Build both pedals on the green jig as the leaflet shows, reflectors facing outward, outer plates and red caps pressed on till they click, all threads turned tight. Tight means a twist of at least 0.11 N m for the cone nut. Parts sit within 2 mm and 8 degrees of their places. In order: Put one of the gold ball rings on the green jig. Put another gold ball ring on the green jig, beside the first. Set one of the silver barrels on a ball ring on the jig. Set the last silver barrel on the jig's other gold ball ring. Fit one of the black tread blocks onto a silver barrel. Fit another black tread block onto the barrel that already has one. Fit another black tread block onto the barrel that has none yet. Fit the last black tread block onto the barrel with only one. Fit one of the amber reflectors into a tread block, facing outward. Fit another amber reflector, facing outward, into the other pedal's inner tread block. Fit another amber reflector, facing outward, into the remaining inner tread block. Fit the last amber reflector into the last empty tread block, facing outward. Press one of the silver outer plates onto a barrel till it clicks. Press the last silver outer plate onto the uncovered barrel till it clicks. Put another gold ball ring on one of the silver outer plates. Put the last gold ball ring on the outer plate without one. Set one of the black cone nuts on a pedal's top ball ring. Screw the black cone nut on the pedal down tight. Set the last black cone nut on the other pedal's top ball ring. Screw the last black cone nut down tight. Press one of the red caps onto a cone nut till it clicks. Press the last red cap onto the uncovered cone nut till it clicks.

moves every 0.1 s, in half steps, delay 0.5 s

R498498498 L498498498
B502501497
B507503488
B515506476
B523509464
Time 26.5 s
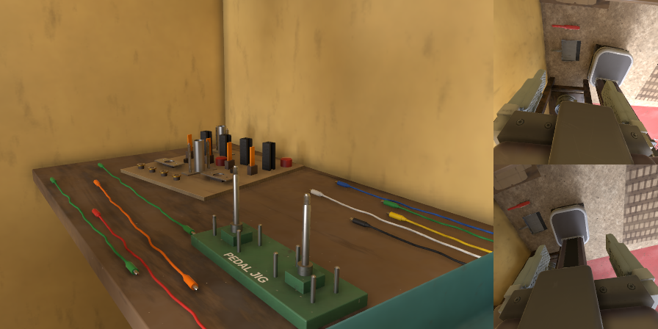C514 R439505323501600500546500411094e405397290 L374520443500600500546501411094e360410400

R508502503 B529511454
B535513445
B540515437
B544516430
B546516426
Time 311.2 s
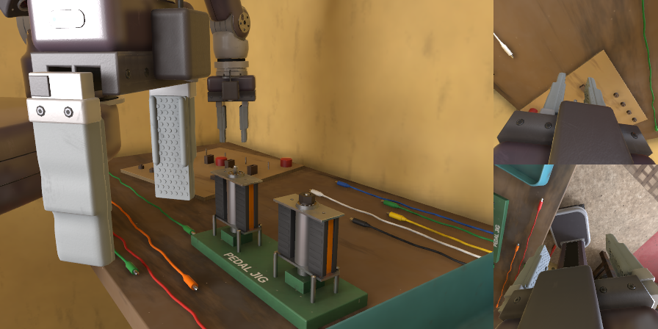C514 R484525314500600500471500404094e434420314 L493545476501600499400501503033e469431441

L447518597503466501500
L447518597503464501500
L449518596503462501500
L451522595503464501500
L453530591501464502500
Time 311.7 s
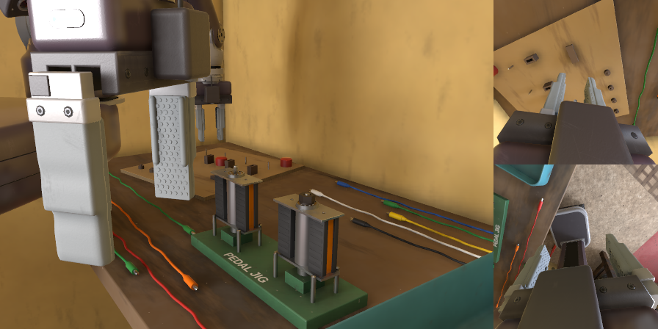C514 R484525314501600500471500404094e434420314 L479549502501600499404500472033e463440458

L459538582501468502500
L472540553503480501500
L488536522503490501500
L496520505
hold
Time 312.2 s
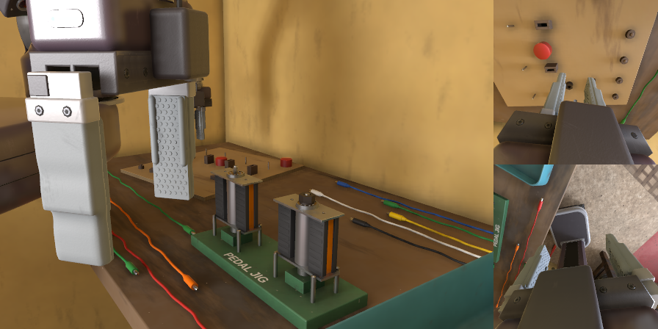C514 R484525314501600500471500404094e434420314 L465555529501600499419500442033e455455473

hold
hold
hold
hold
L501498497
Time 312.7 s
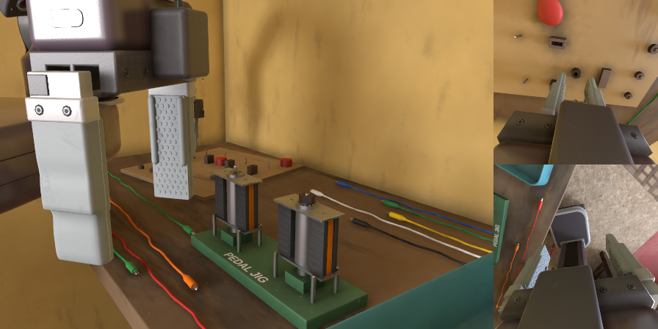C514 R484525314501600500471500404094e434420314 L461563538500600499427500431033e452470480

hold
L501498497
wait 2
L500508496
L500520496
L501530497503500501500
L502532499
L501524497
L499510498
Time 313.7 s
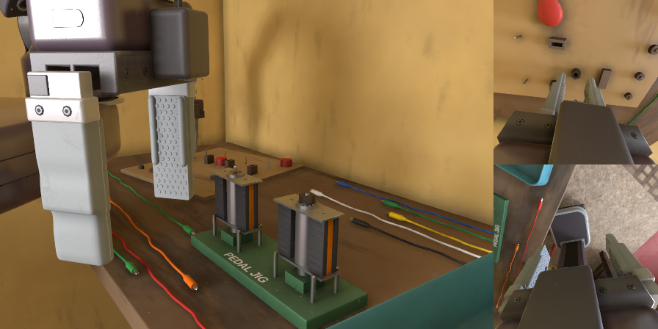C514 R484525314501600500471500404094e434420314 L461563538500600500427500431033e452470480

hold
hold
L501498497500500500467
hold
hold
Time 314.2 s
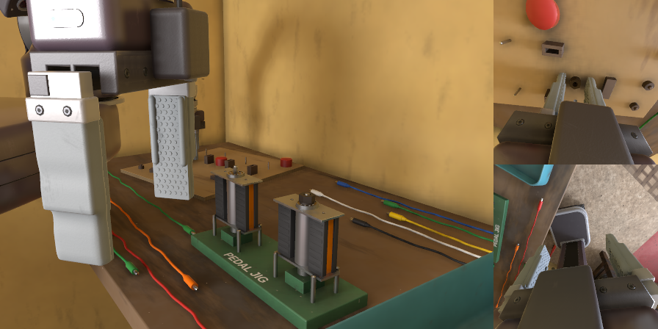C514 R484525314501600500471500404094e434420314 L461571538500600501427500431033e453475481

L499498498
hold
hold
L500482496500498500500
L504466491500492500500
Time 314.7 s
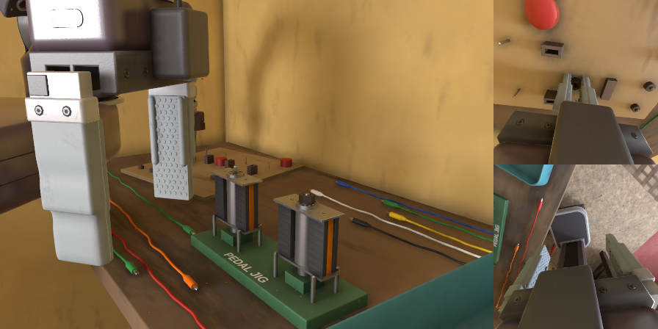C514 R484525314501600500471500404094e434420314 L461571538500600501427500431016e453475481

L514452470500464500500
L526446444498436501500
L535450428497420499500
L541460422497412499500
L543466419497410499500
L544470416497410499500
L546470412497410499500
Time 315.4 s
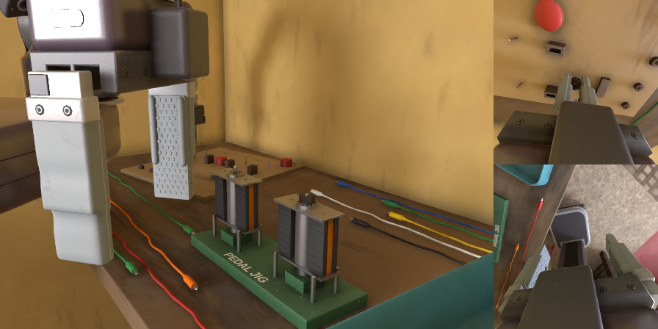C514 R484525314501600499471500404094e434420314 L462566535500600501437501423016e453468479

L548470411497410499500
L548472411497412499500
L549474408497416499500
L548474406497420499500
L546474407497422499500
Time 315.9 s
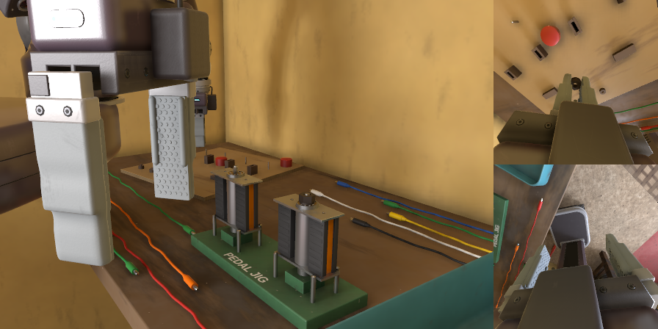C514 R484525314500600499471500404094e434420314 L472556517500600501504501400016e460449467

L543476407497426499500
L542478405497430499500
L539478405499432498500
L535480402499434498500
L532480400497436499500
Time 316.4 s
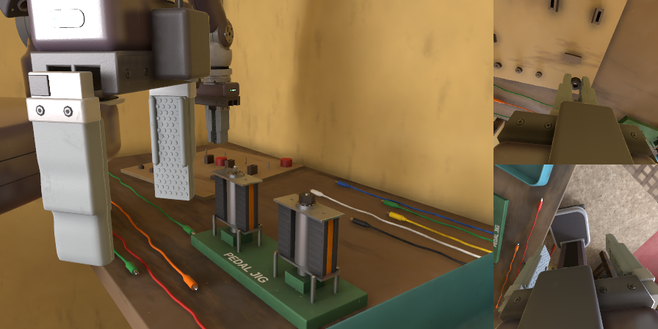C514 R484525314500600499471500404094e434420314 L487548490500600502581501441016e466437451

L526480399496438498500
L521480397496440498500
L516480398497442499500
L508482396497442499500
L502482395497440499500
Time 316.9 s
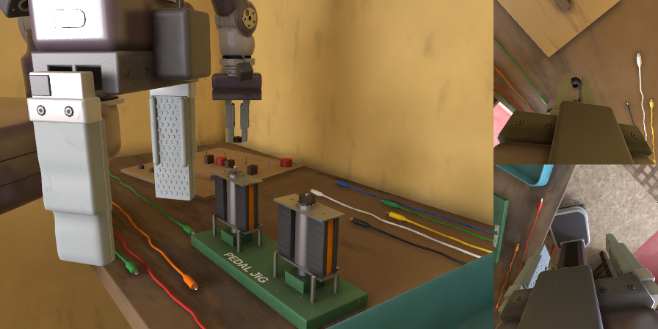C514 R484525314500600499471500404094e434420314 L498543464500600502600500505016e471429435

L493484395497440499500
L485486396497440499500
L476490402497440499500
Re500502500 L470498410497442499500e489484467
L474510440497458499500e507494481
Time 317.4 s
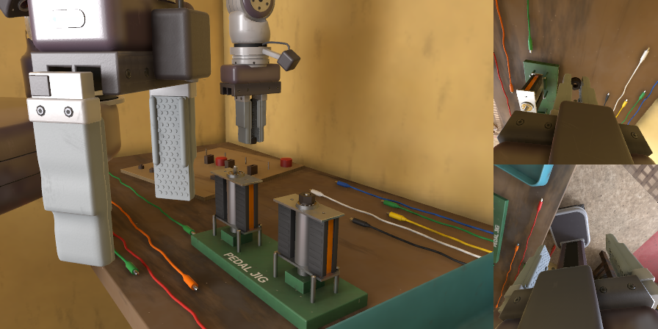C514 R484525314500600499471500404094e434420314 L504538437500600501581499558016e469423419

L485518469496478500500e516504492
L494514487498492501500
L499504498500498500500
hold
hold
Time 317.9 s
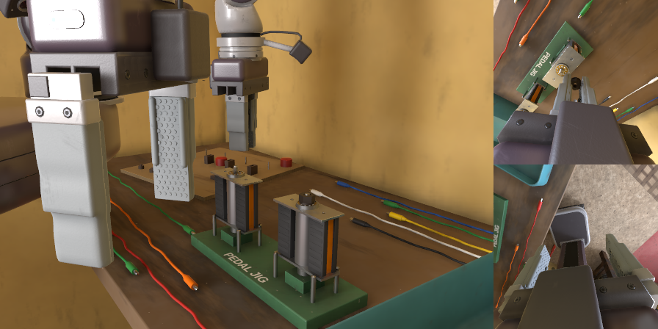C514 R484525314500600500471500404094e434421314 L499535410501600502537498593016e463419406

hold
L499498498
L499502498
L498508501
L497510502
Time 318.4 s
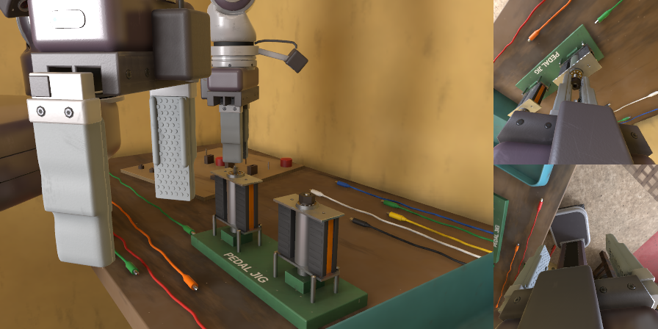C514 R484525314500600500471500404094e434421314 L498538406501600500528499596016e466419405

L498510501
L498508501
L498508501
L500506500500526500500
L499502498500572500500
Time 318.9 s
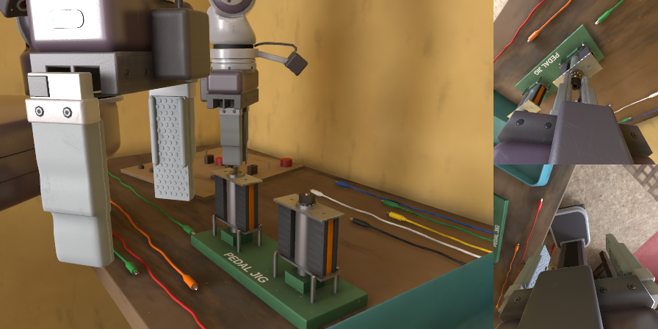C514 R484525314500600500471500404094e434421314 L497539406500600500528499596016e467420405

L499502498500604500500
L499502498500614500500
L499502498500616500500
L499502498500616500500
L499502498500616500500
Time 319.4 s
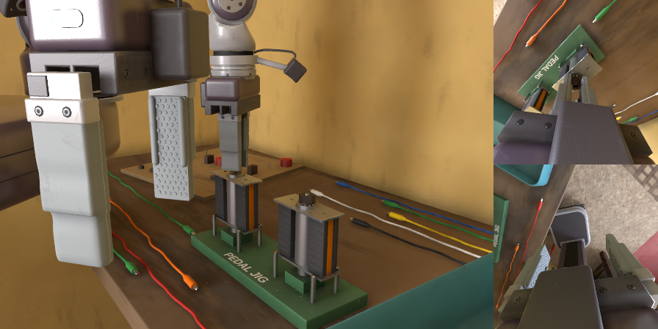C514 R484525314501600500471500404094e434421314 L497541406500600500535499594016e469421405

L497502499500616500500
L497502499500616500500
L497502499500616500500
L496502498500616500500
L496502498500618500500
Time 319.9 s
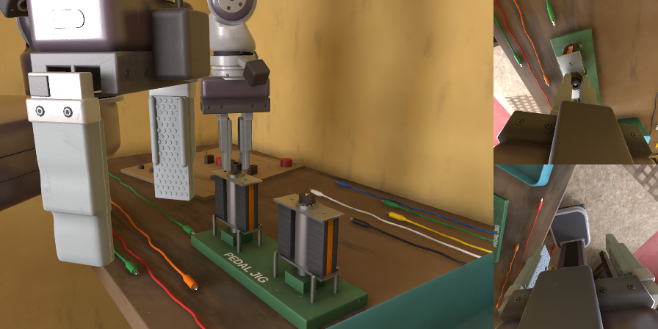C514 R484525314500600500471500404094e434421314 L498541406501600500600499506016e469421405

L496502498500616500500
L497502499500616500500
L497502499500616500500
L496502500502616499500
L496502500502616499500
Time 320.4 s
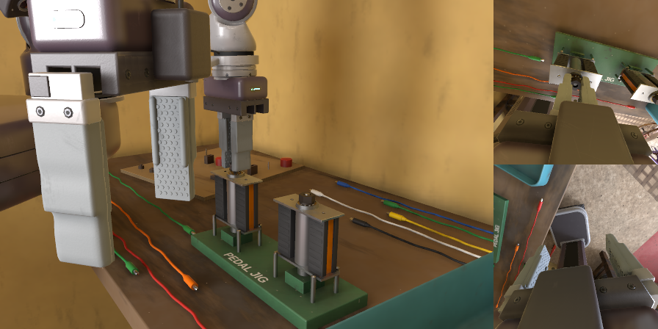C514 R484525314500600500471500404094e434421314 L498541406501600500550500414016e469421406

L496502500500614500500
L496502500501614502500
L496502500503616501500
L496502500502618499500
L497502502500616500500
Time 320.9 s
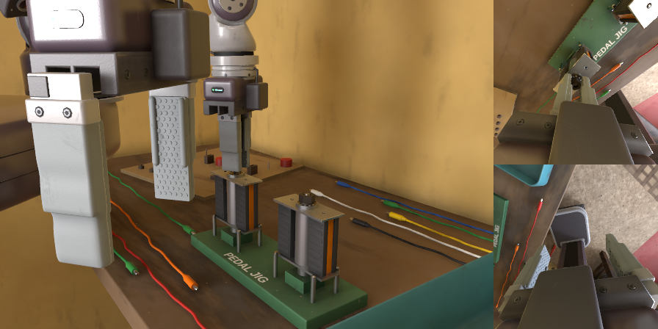C514 R484525314500600500471500404094e434421314 L498541406501600500446501416016e469421406

L498502501500616500500
L498502501500616500500
L498502501500616500500
L498502501502616499500
L498502501502590499500
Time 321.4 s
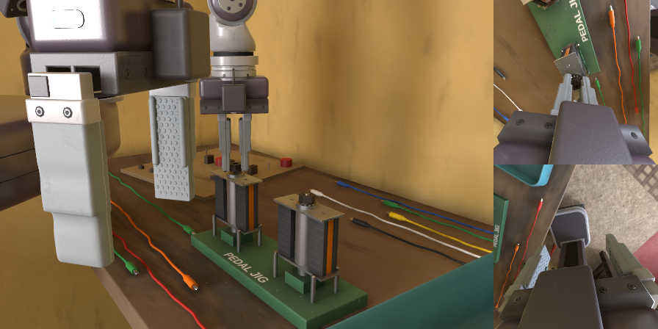C514 R484525314500600500471500404094e434421314 L498541406501600500400501510016e469421405

L498502501500544500500
hold
hold
hold
L498502501500500500510
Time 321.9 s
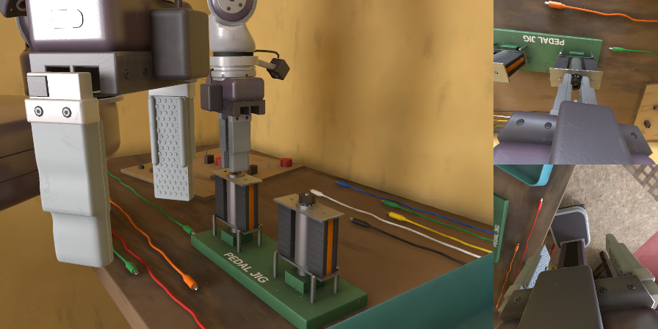C514 R484525314501600500471500404094e434421314 L497541406501600500460500592016e469421405

L498502501500500500509
hold
L499500498
L499498498500474500500
L499498498500430500500
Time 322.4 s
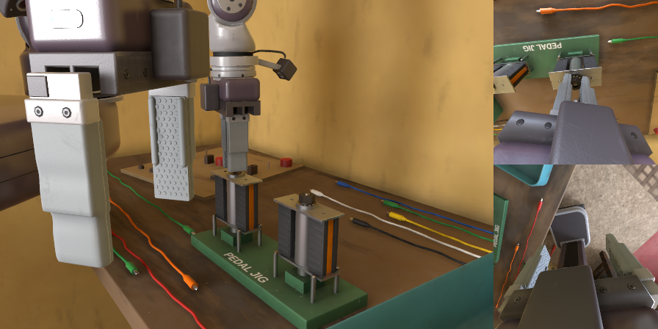C514 R484525314500600500471500404094e434421314 L497541406501600500470500596019e469421405

L498498501500400500500
L498498501500390500500
L499498498500388500500
L499498498500390500500
L500498500500388500500
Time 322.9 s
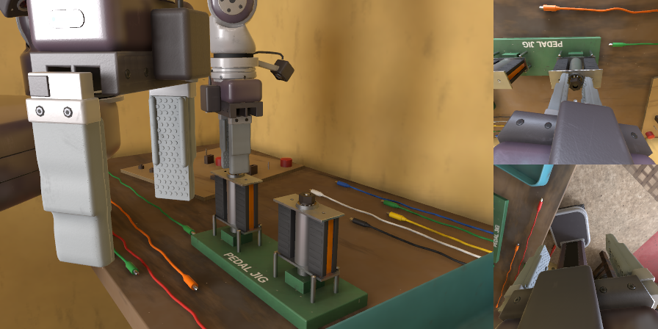C514 R484525314500600500471500404094e434421314 L498542406500600500456500590025e469421405

L500498500500388500500
L497498499500388500500
L497498499500388500500
L500498500500390500500
L500498500498388501500
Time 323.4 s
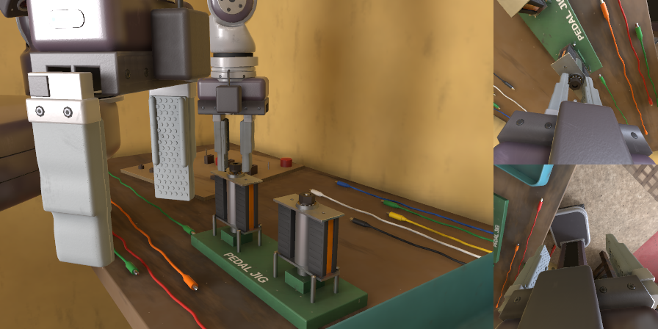C514 R484525314500600500471500404094e434421314 L498542406501600500400501506025e469421405

L498498501498388501500
L498498501500390500500
L499498498500390500500
L499498498500390500500
L497498499500390500500
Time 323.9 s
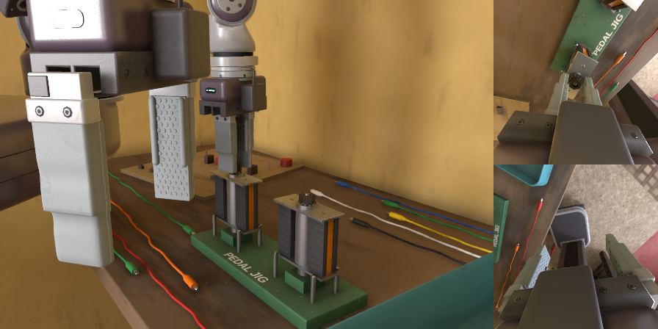C514 R484525314500600500471500404094e434421314 L498542406501600500447501415025e469421405

L497498499500388500500
L498498501500388500500
L498500501500390500500
L499498498500390500500
L499498498500388500500
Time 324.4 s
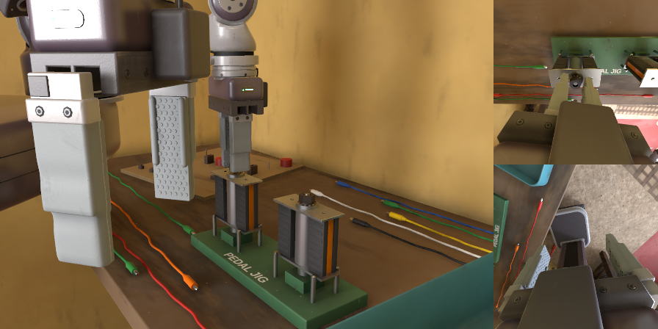C514 R484525314500600500471500404094e434421314 L498541406501600500539500408025e469421405

L498498501499388498500
L498498501499390498500
L497498499500408500500
L497498499501442502500
L499498498500472500475
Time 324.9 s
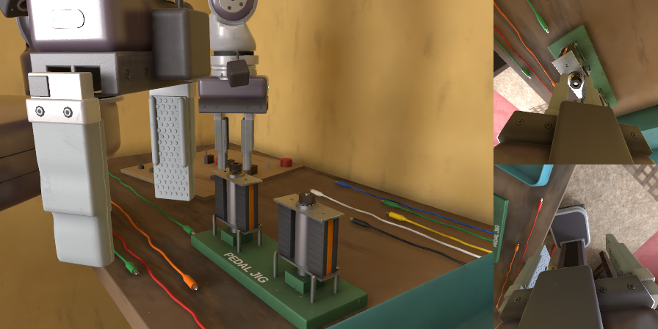C514 R484525314500600500471500404094e434421314 L498541406500600500600500500025e469421405

hold
L498500501500498500500
L497500499
L497500499500526500500
L497500499500574500500
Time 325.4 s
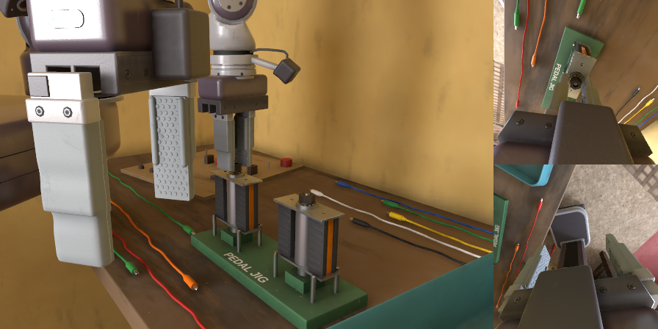C514 R484525314500600500471500404094e434421314 L497541406500600500570500572025e469420405

L497500499500604500500
L497500499500612500500
L497500499500612500500
L497500499500614500500
L497500499500614500500
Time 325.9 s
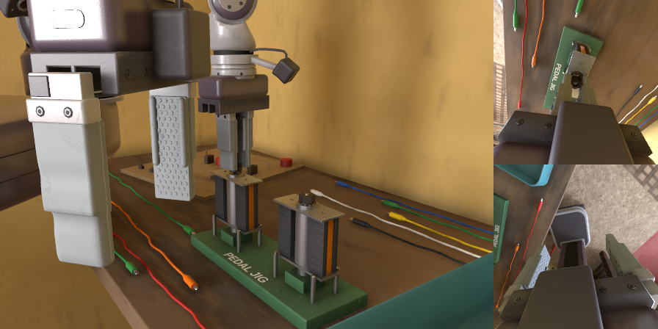C514 R484525314500600500471500404094e434421314 L498541406501600500579500562016e469420405

L497500499500614500500
L497500499500614500500
L497500499500614500500
L497500499500614500500
L497500499500612500500
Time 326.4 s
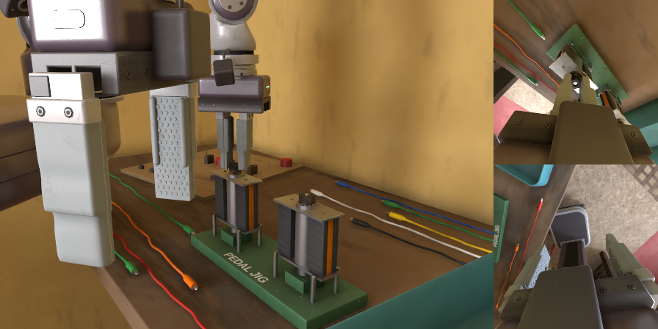C514 R484525314500600500471500404094e434421314 L498541406500600500591500460016e469421405

L497500499500614500500
L497500499499614498500
L497500499499612498500
L497500499500614500500
L497500499502614499500
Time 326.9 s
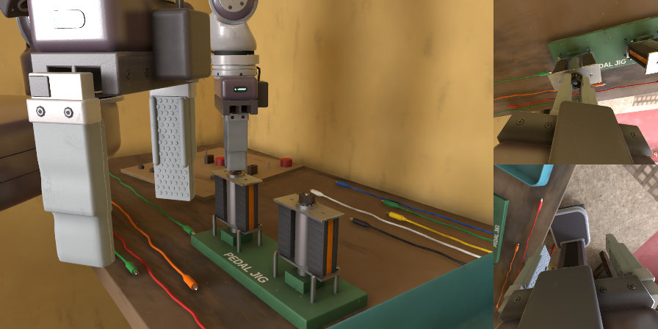C514 R484525314500600500471500404094e434421314 L498541406500600500506500400016e469421405

L497500499502614499500
L497500499502614499500
L497500499500612500500
L497500499500614500500
L497500499500616500500
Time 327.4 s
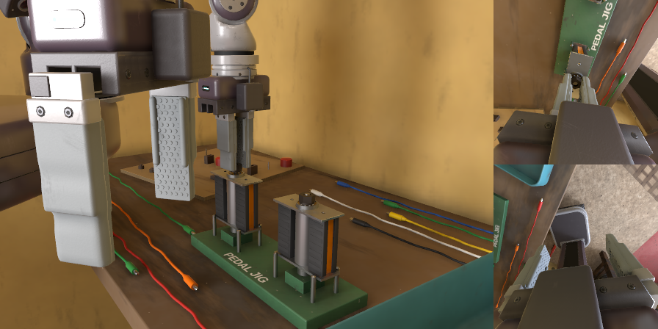C514 R484525314500600500471500404094e434421314 L498541406500600500415500448016e469421406

L497500499500614500500
L497500499499614498500
L497500499500586500500
L497500499500540500500
hold
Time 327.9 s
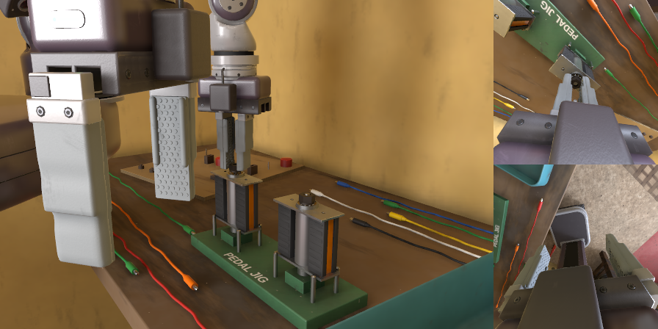C514 R484525314500600500471500404094e434421314 L498541406500600500414500551016e469421405

hold
L497500499500500500500
hold
hold
L497500499500498500510
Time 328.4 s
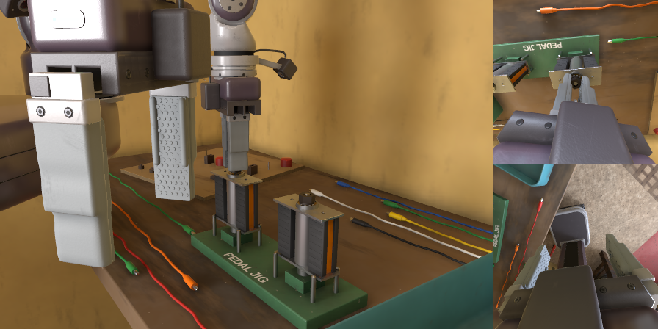C514 R484525314500600500471500404094e434421314 L498541406500600500471500596016e469421405

L497500499500498500509
hold
L500498500
L500498500500474500500
L500498500500430500500
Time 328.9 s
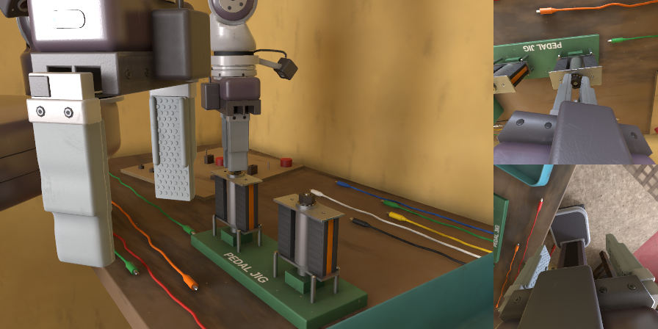C514 R484525314500600500471500404094e434421314 L498541406500600500471500596016e469421405

L500498500500398500500
L499498498500390500500
L499500498500388500500
L498500501500388500500
L498498501500388500500
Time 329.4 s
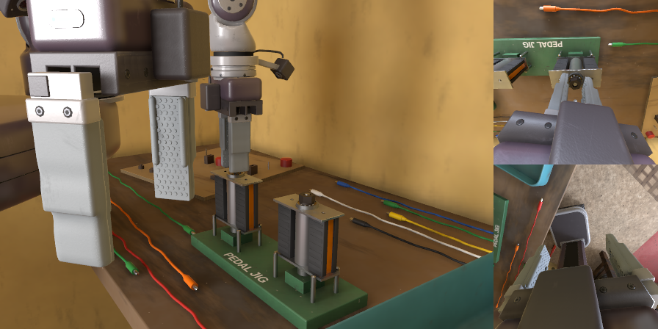C514 R484525314500600500471500404094e434421314 L497541406500600500456500590025e469421405

L500498500500388500500
L499498498500388500500
L497498499500390500500
L497500499500390500500
L498500501500388500500
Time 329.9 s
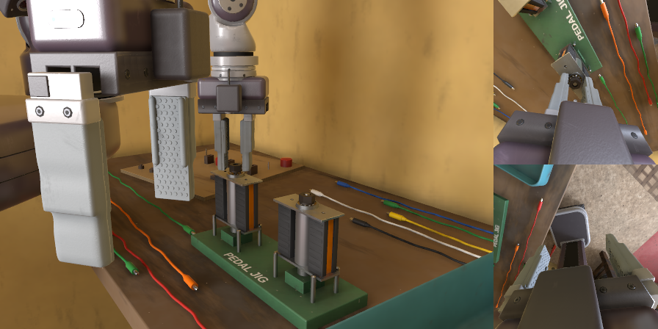C514 R484525314500600500471500404094e434421314 L498541406501600500400501506025e469421406

L498498501498388501500
L499498498498388501500
L499500498500390500500
L498500501500390500500
L498498501498390501500
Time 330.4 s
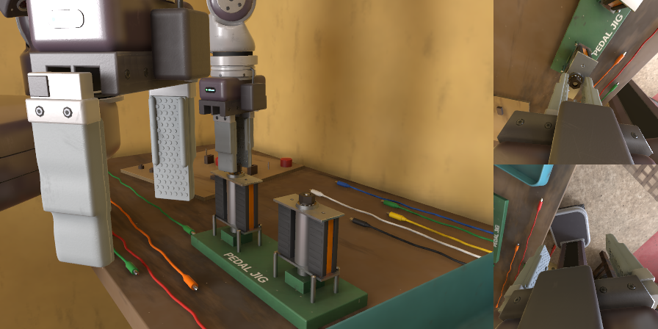C514 R484525314500600500471500404094e434421314 L498541406501600500446501416025e469421405

L497498499500388500500
L499498498500388500500
L499498498500388500500
L498498501500388500500
L498500501500390500500
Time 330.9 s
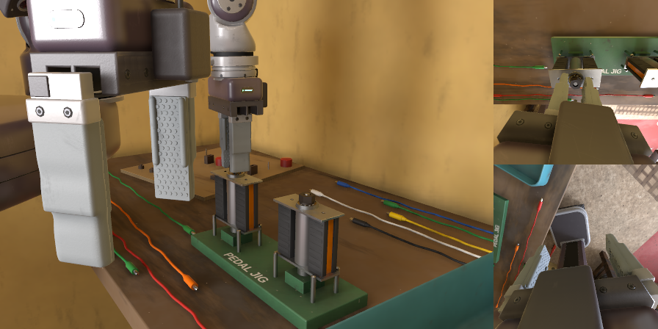C514 R484525314500600500471500404094e434421314 L498541406501600500548500412025e469421405

L500500500500388500500
L499498498500388500500
L497498499500408500500
L497498499499442498500
L500498500499472498475
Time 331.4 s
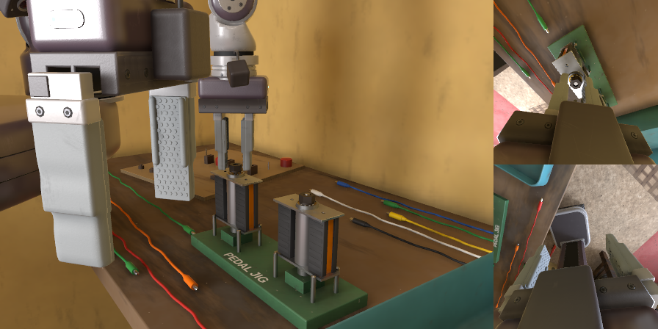C514 R484525314500600500471500404094e434421314 L498541406500600500600500500025e469421405

L500498500500490500500
hold
hold
L497500499502528499500
L497500499502574499500
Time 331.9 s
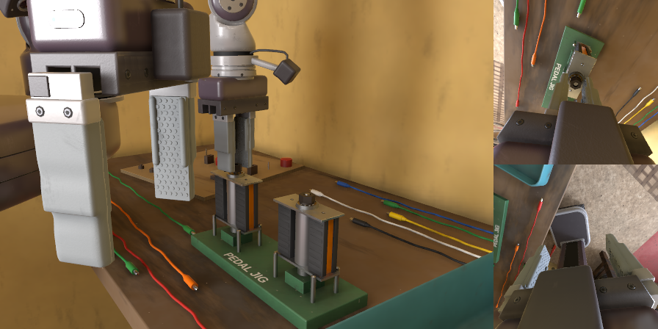C514 R484525314500600500471500404094e434421314 L498541406501600500570500572024e469421406

L497500499500604500500
L497500499500612500500
L497500499500612500500
L497500499500614500500
L497500499500614500500
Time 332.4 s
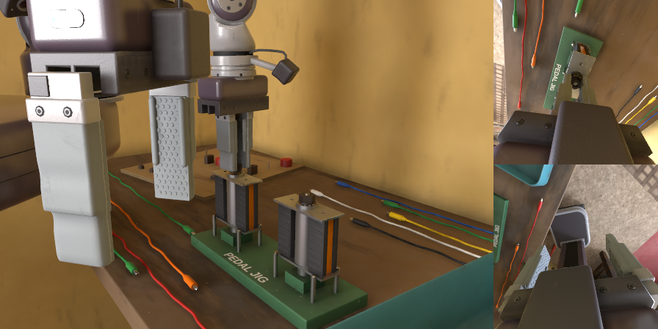C514 R484525314500600500471500404094e434421314 L498541406501600500579499562016e469421406

L497500499500614500500
L497500499500614500500
L497500499502612499500
L497500499502614499500
L497500499500614500500
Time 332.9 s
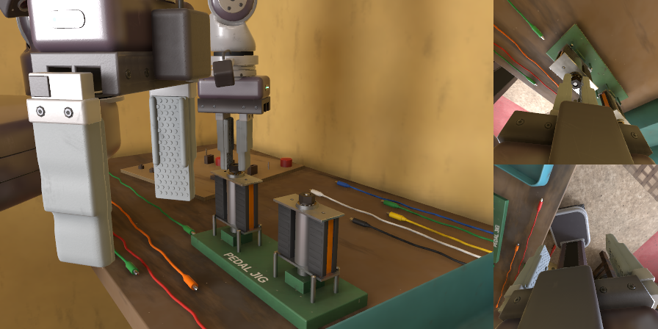C514 R484525314500600500471500404094e434421314 L498541406501600500592499460016e469421406

L497500499500614500500
L497500499500614500500
L497500499500612500500
L497500499500614500500
L497500499502614499500
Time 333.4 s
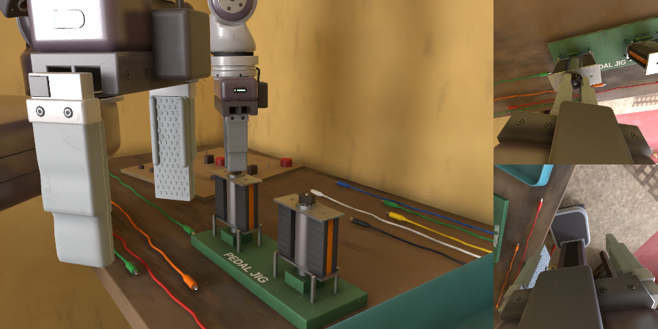C514 R484525314500600500471500404094e434421314 L498541406501600500507500400016e469421405

L497500499502614499500
L497500499500614500500
L498500501500614500500
L498500501500614500500
L498500501500612500500
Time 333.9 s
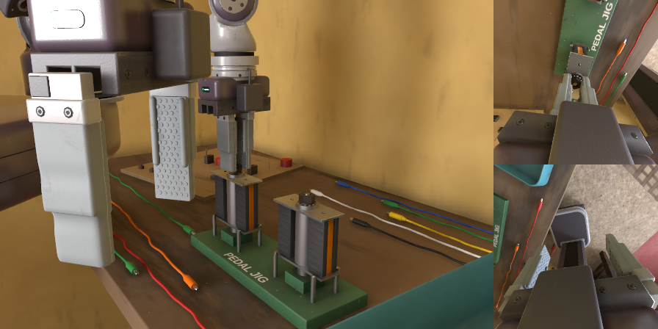C514 R484525314500600500471500404094e434421314 L498541406501600500415500448016e469421406

L498500501500614500500
L498500501500614500500
L498500501500588500500
L498500501499540498500
L498500501499510498500
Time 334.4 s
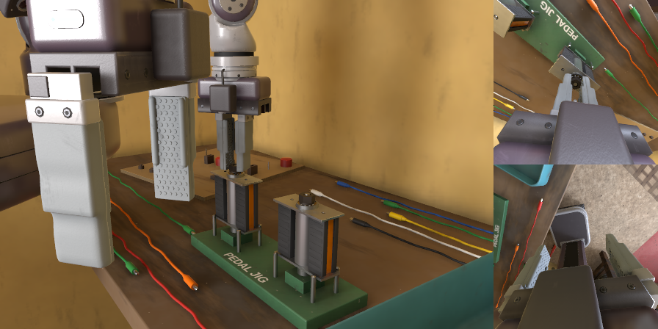C514 R484525314500600500471500404094e434421314 L498542406500600500414500552016e469421405

hold
hold
L498500501500500500510
L498500501500500500509
hold
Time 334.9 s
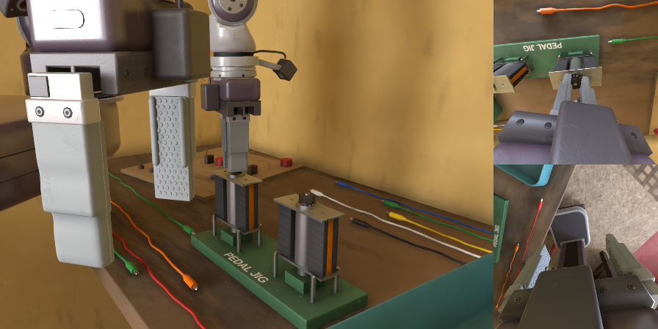C514 R484525314500600500471500404094e434421314 L498542406501600500470500596016e469421406

L499498498
L499498498502474499500
L499498498500430500500
L499498498500398500500
L500498500500388500500
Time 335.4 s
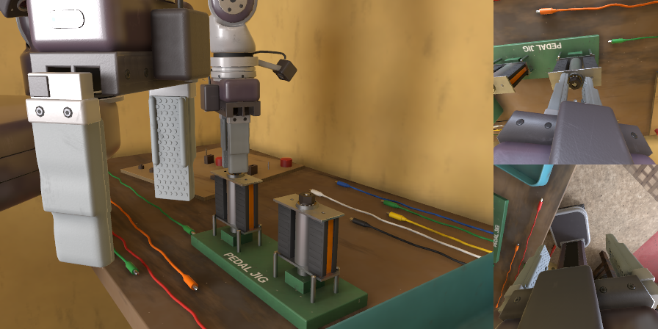C514 R484525314500600500471500404094e434421314 L497542406500600500471500596025e469421406

L498500501500388500500
L498500501500388500500
L499498498500390500500
L499498498500390500500
L497498499498388501500
